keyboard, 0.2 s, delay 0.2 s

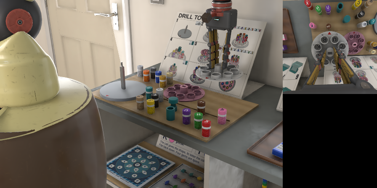R 248 381 1129, 0 100 0, -72 0 69, 28. Base. Camera 550, -2 40 92, 100 5 0

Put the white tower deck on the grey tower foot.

> a45 r3 w20 x10
